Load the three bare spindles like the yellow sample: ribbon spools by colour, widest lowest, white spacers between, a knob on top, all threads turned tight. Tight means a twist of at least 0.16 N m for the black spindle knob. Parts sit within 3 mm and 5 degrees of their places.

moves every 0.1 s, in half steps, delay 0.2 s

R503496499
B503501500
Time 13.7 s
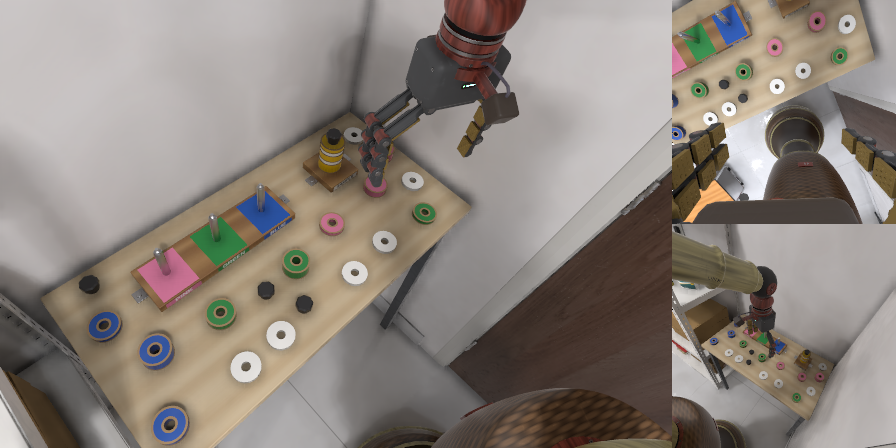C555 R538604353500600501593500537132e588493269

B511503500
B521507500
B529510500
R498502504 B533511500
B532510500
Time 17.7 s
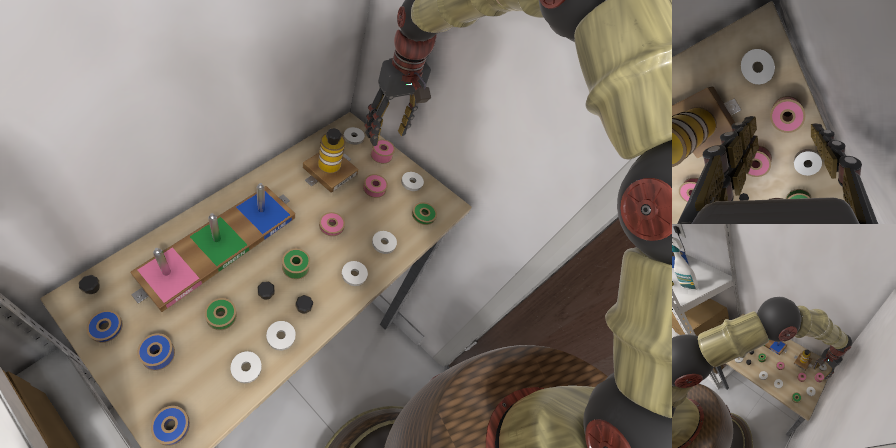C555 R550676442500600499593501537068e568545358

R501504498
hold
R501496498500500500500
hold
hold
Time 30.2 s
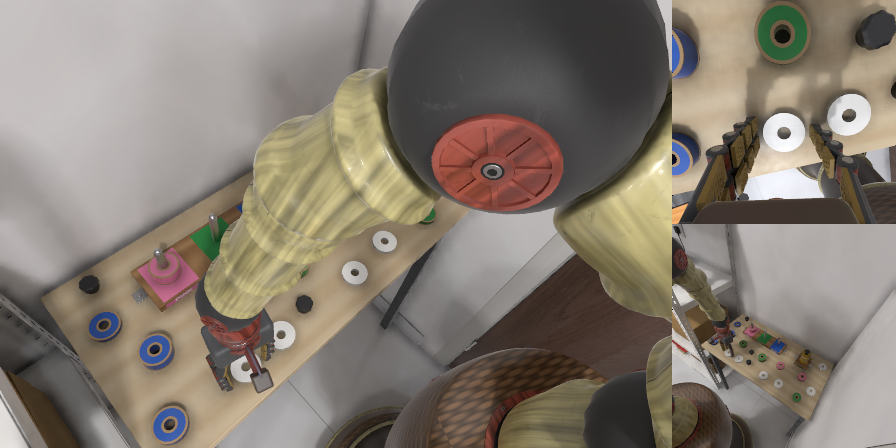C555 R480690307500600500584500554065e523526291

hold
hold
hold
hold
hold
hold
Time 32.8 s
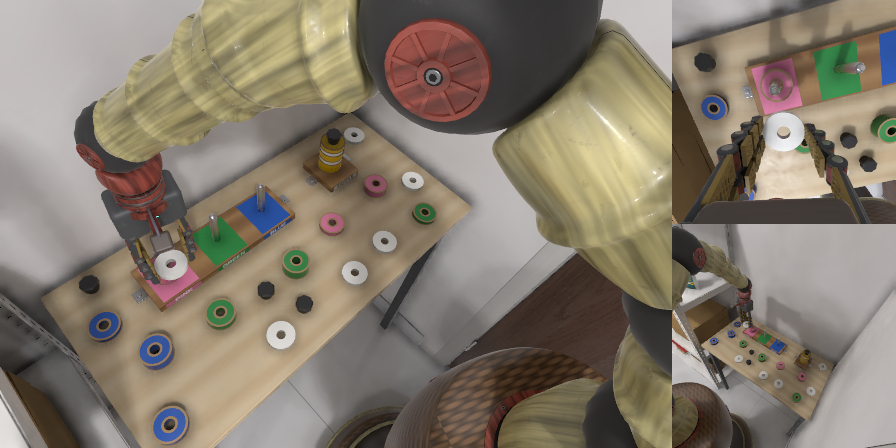C555 R444661344501600499584500554050e517528305

R488502512
hold
hold
hold
R503506499
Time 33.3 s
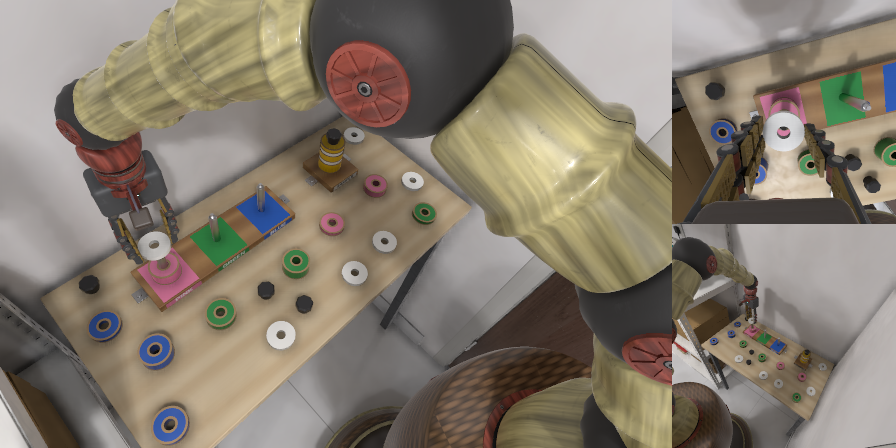C555 R438662350500600500584500554050e515532307

R502514501
R503518499
R503518499
R503522497
R503528497
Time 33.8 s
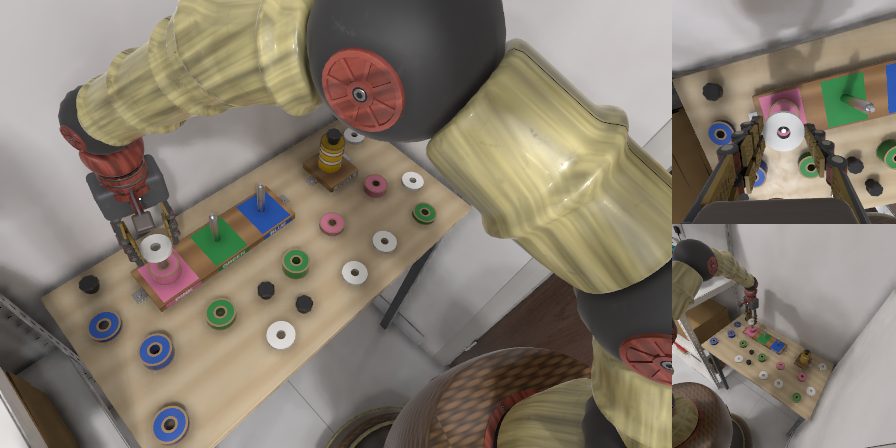C555 R438665350500600500584500554050e513534308

R503538499
R503546499
R504542500
R503526499502500501514
R503510499
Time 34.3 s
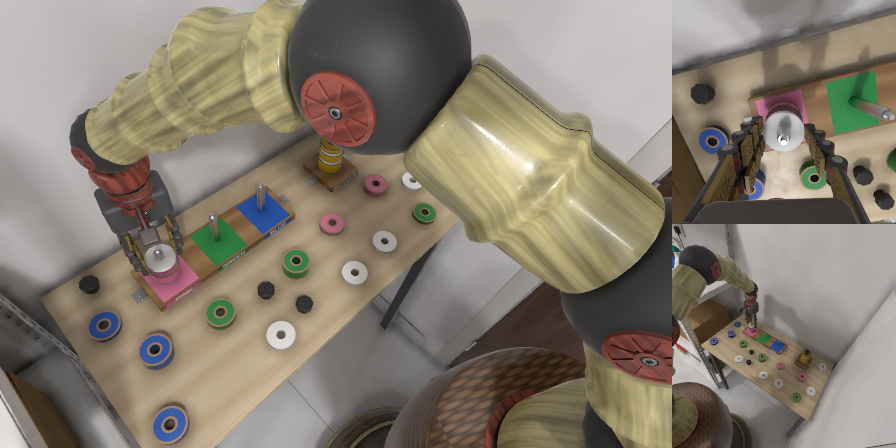C555 R438676350500600500584500554050e510540310

hold
hold
hold
hold
hold
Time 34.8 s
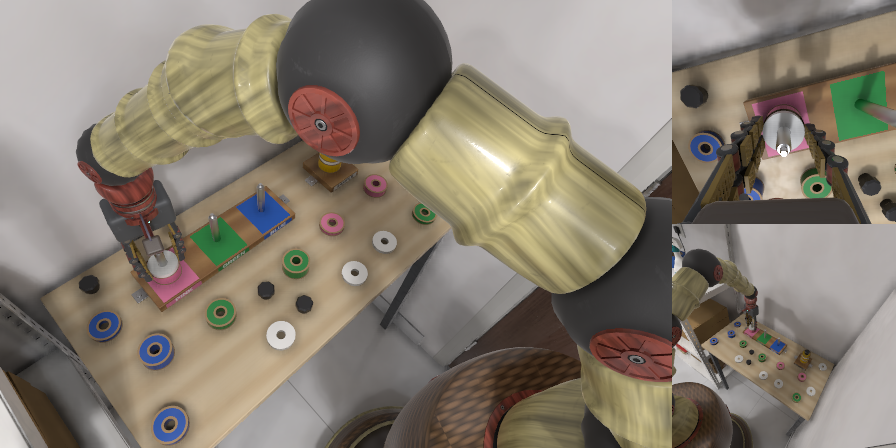C555 R438678350500600500584500554056e510541310

hold
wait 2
R512490488
R525482476499500502503
R553474470
R581474477
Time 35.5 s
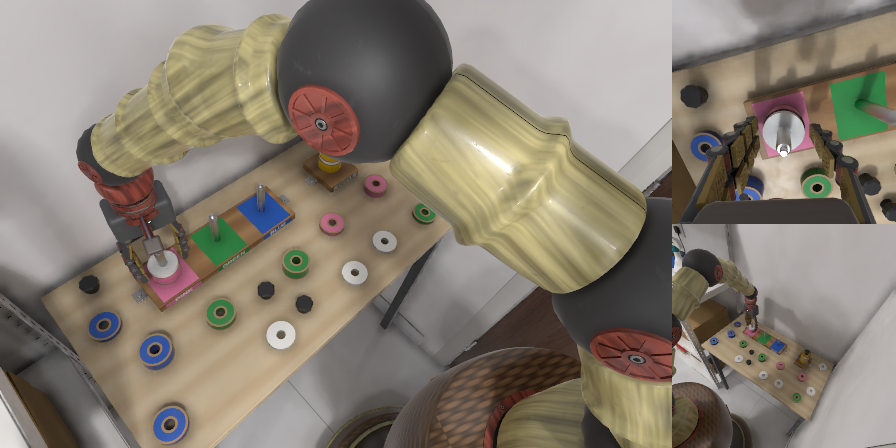C555 R439678349500600500584500554065e511538309

R599478502
R607488529
R605494550
R602498557
R598496562
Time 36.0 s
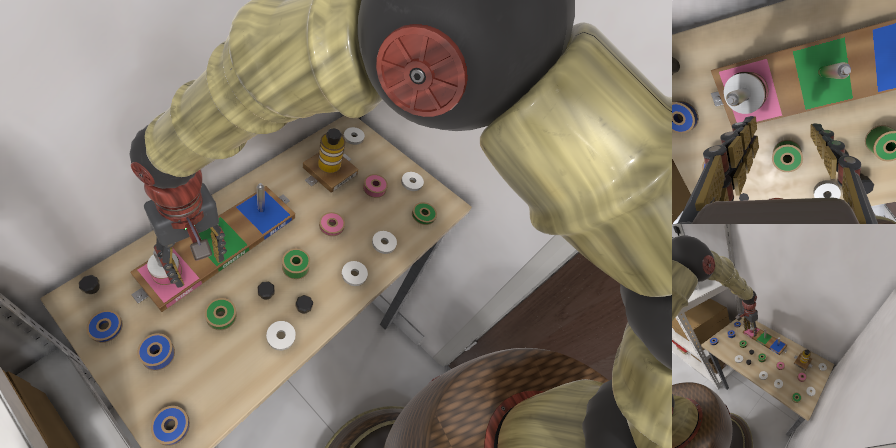C555 R461673349499600500584501554068e525527310

R597496564
R595492568
R595494570
R592494571
R589496572
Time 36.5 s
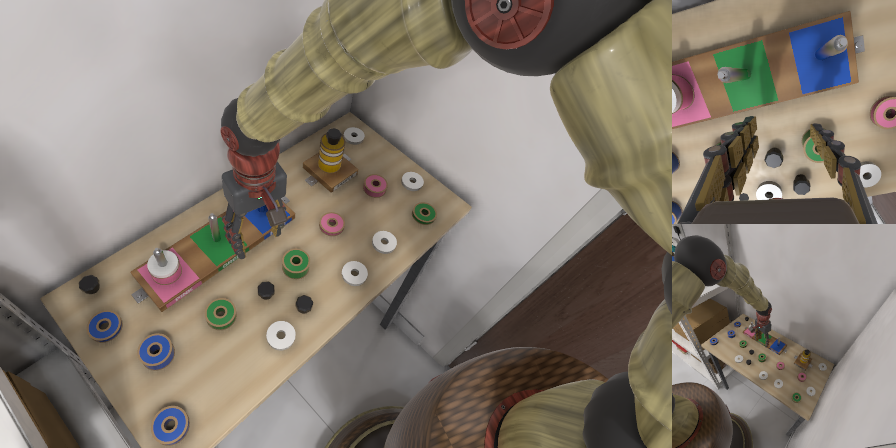C555 R485673366499600500584501554068e537524318

R589496572
R590496574
R590496574
R590496574
R589498574
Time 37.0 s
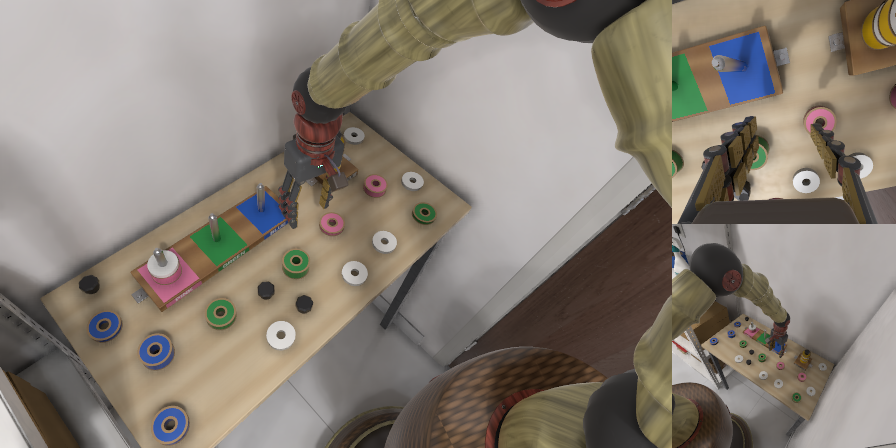C555 R508673385499600500584501554068e549525328

R589500574
R589504574
R589506574
R583516567
R573524559
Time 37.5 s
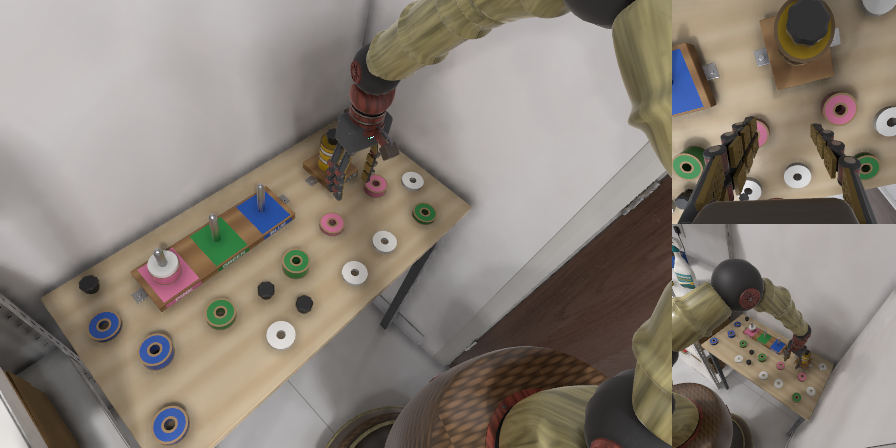C555 R531674404499600500584501554068e560528338

R551530539
R529526523
R510516506
hold
hold
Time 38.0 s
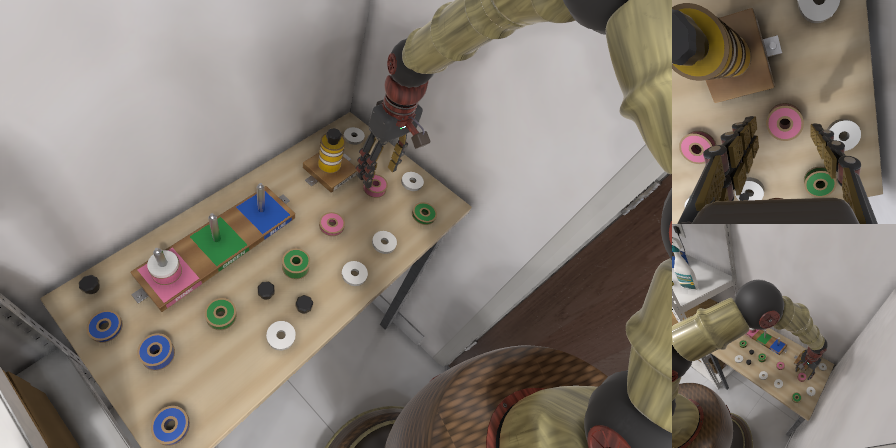C555 R544681416499600499584501554068e565535346

hold
hold
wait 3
R501498498
hold
hold
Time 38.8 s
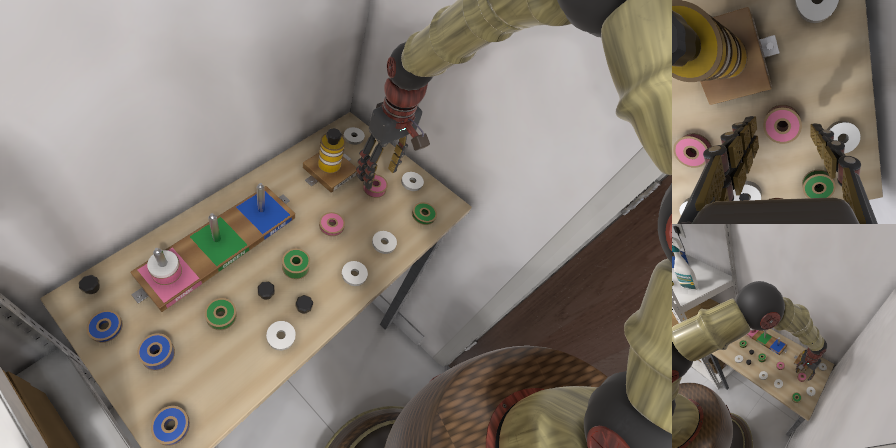C555 R544681416500600500584500554068e565535345

hold
R502504496
R500514496
R500528494
R500536496
R502534496
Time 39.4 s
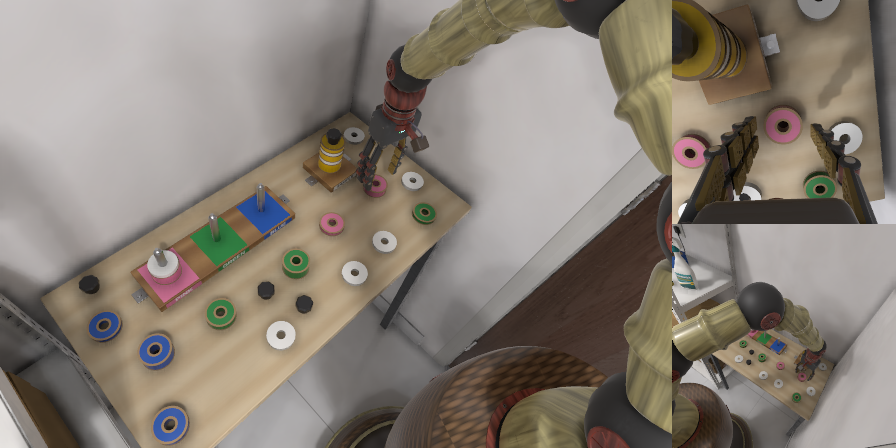C555 R544683415500600500584500554068e564537347

R501524498
R503510499
hold
hold
R501496498500500500474
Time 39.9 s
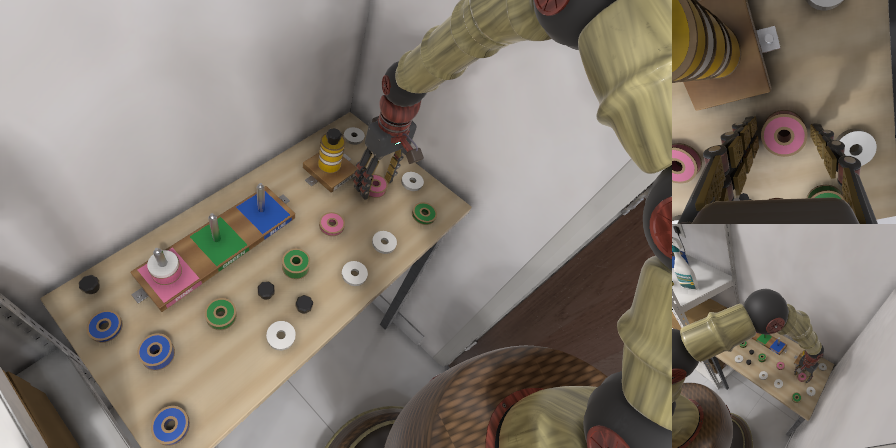C555 R544690415500600500584500554068e564540349

hold
hold
hold
hold
hold
hold
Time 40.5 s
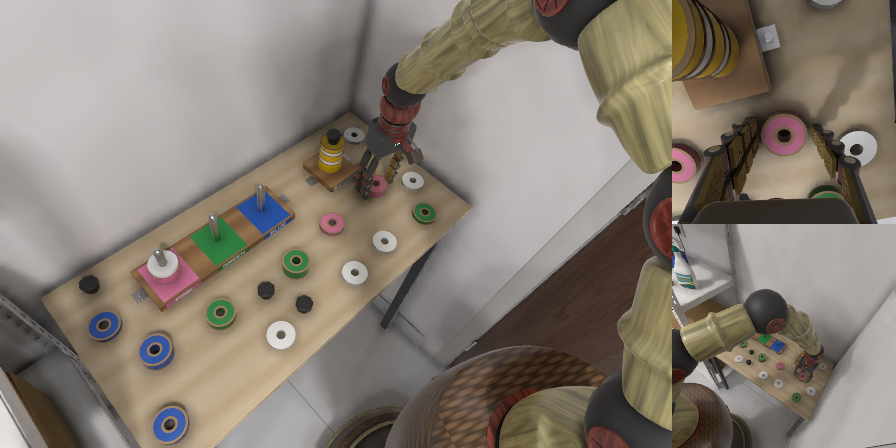C555 R544690415500600500584500554068e563540349

hold
hold
hold
hold
hold
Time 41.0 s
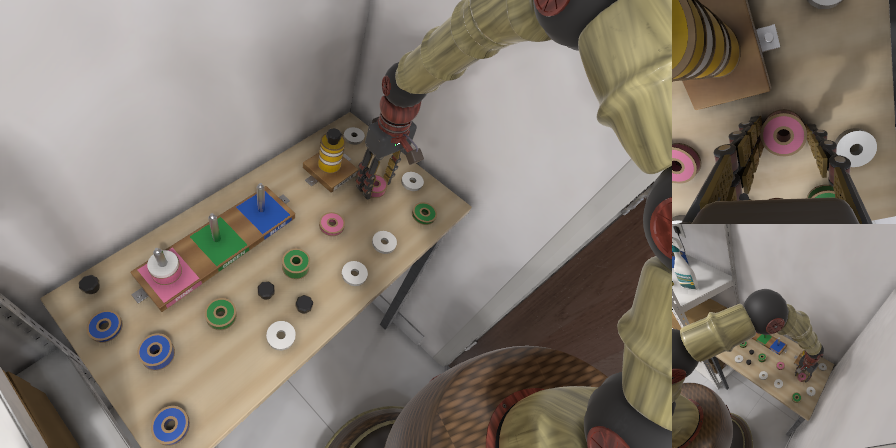C555 R544690415500600500584500554054e563540349

hold
hold
R495484496
R487468490
R466452477
R446444463
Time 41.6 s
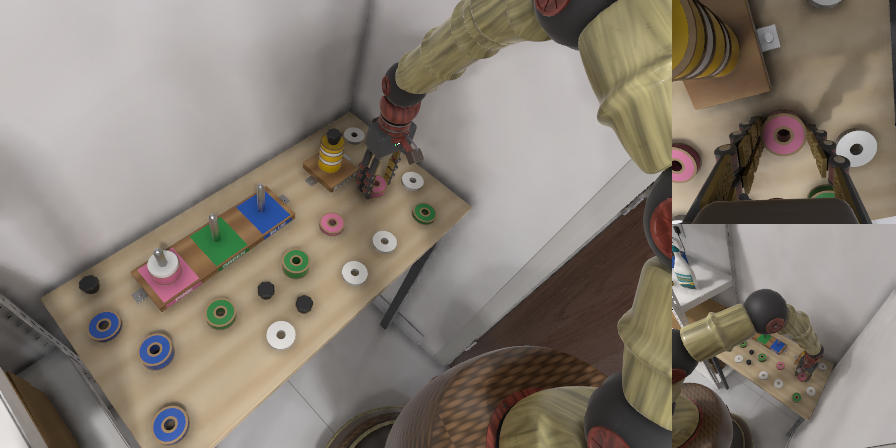C555 R543689415500600500584500554054e563538347

R429444451
R418448447
R415454445
R413458444
R413462442
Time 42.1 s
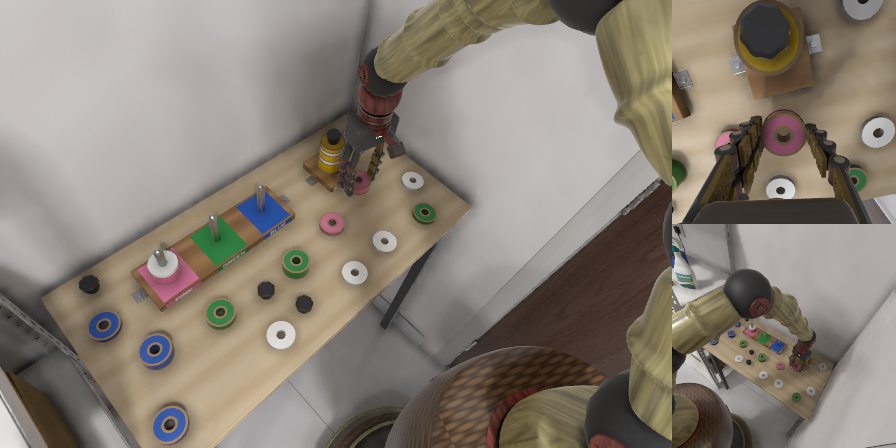C555 R527676404500600501584499554054e555529336

R412464442
R412466442
R409468443
R409472443
R409474443
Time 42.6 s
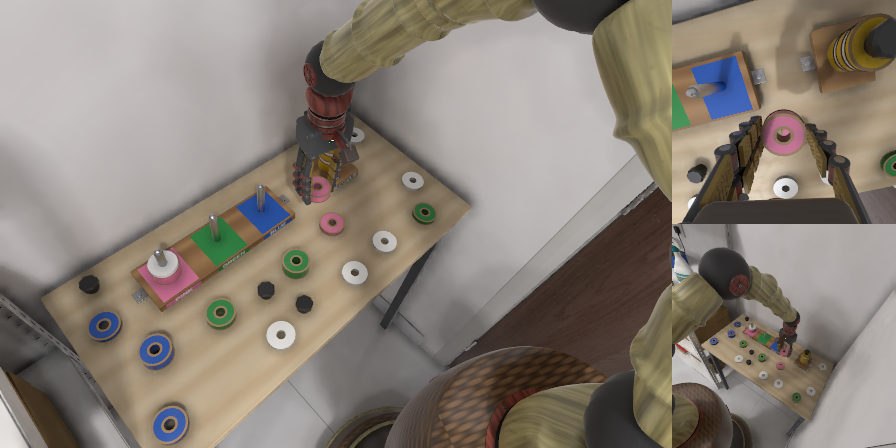C555 R503668389500600501584499554054e545524326

R409476443
R409478443
R410480441
R407482442
R407484442
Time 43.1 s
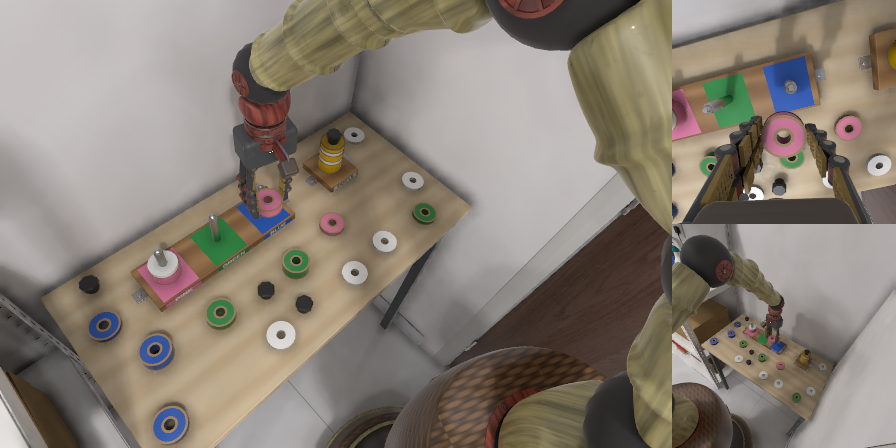C555 R479662375500600500584499554053e535523317

R407488442
R407492442
R406496444
R412502446
R422506453
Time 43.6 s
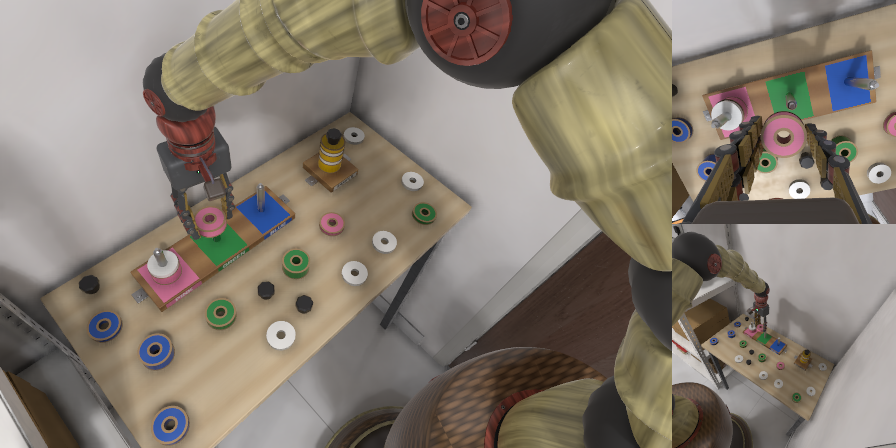C555 R455660360500600500584500554053e523527310

R441506465
R462504476
R484500487
hold
R503496499
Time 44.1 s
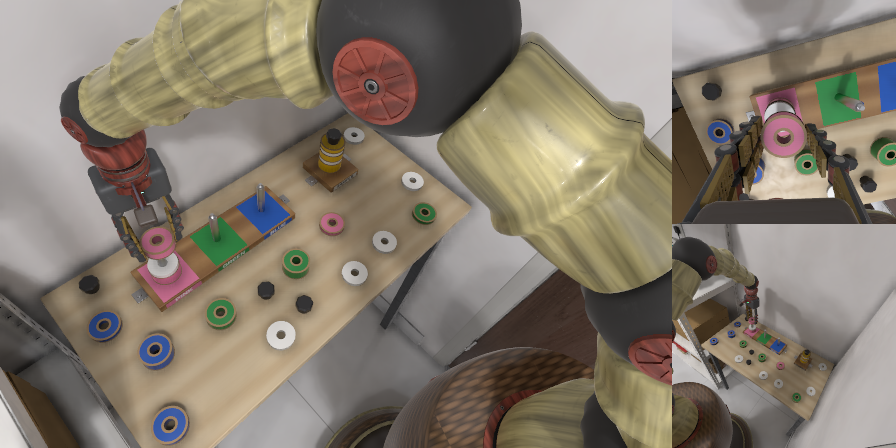C555 R438662350500600500584500554053e515532307

hold
hold
hold
R502502501
R501510503
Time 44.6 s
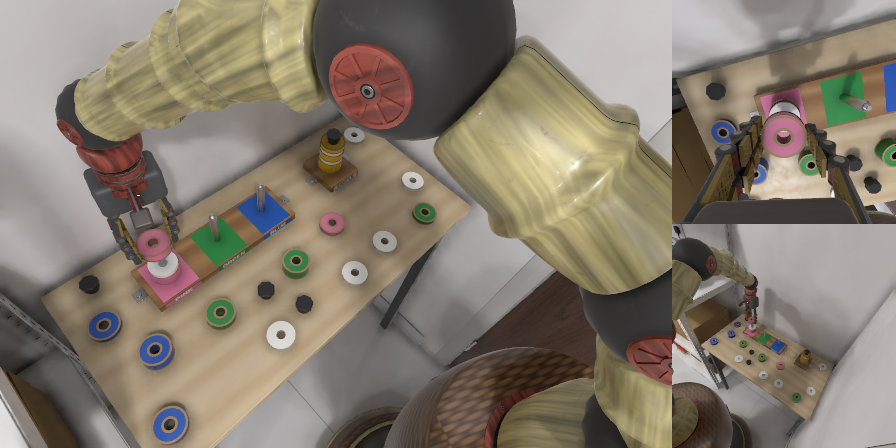C555 R438662350500600500584500554053e515532307

R502516501
R503518499
R503518499
R504522500
R503530499
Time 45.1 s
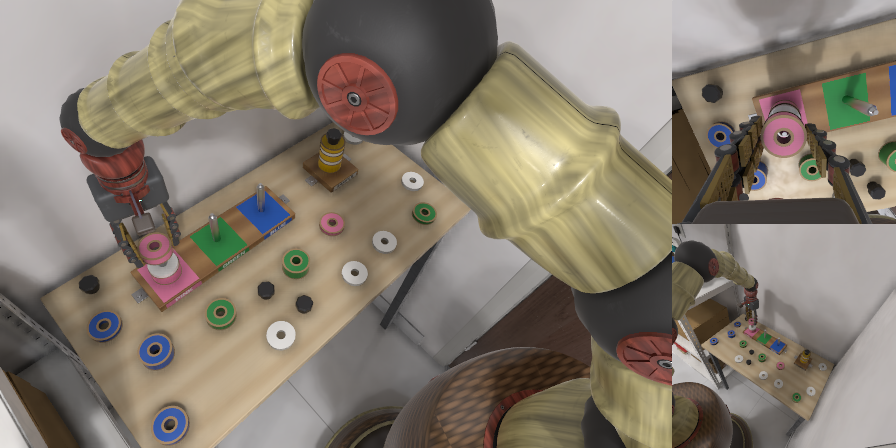C555 R438667350500600500584500554053e513535308

R503536499
R503532499
R503524499500500500515
R503510499
hold
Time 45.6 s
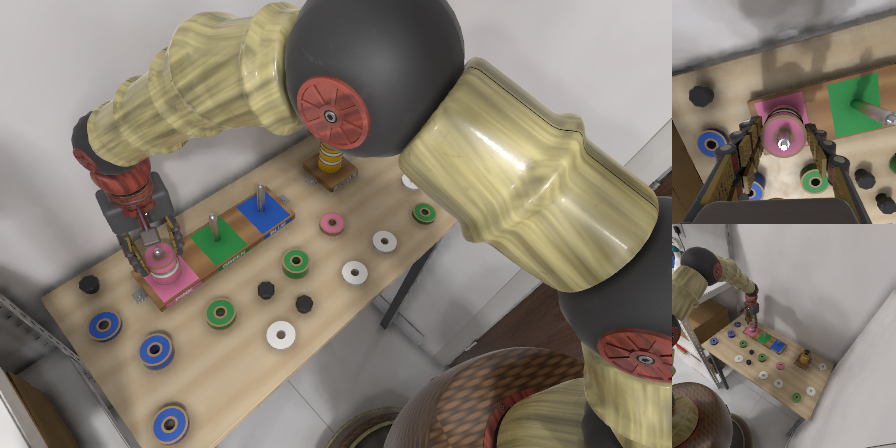C555 R438675350500600500584500554053e511539310

hold
hold
hold
hold
hold
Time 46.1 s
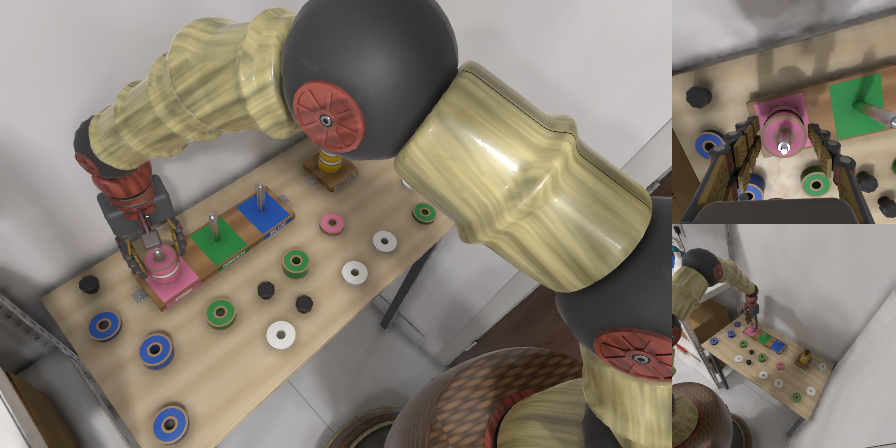C555 R438676350500600500584500554068e510540310

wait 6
R511486489
R518476477502502501497
R534464460
R550458447500502500500
R571464445500504500500
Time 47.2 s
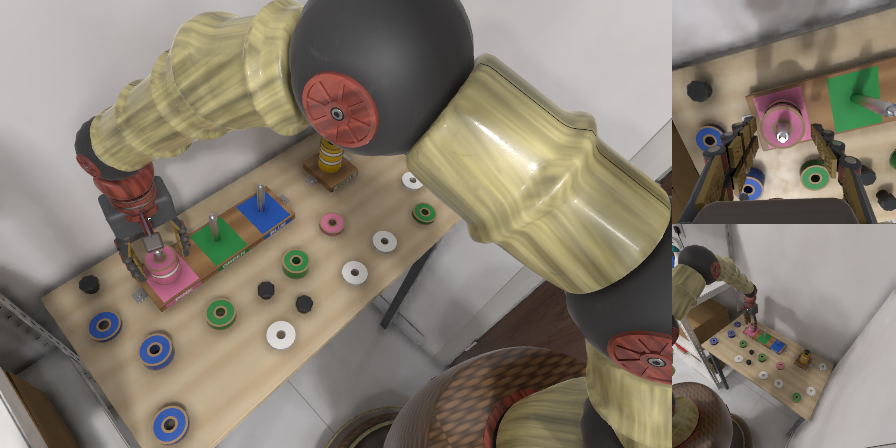C555 R441673346500600500585500553068e513535307

R589478448
R601494455498504499500
R603502460498504499500
R603508465499506497500
R603512465499506497500
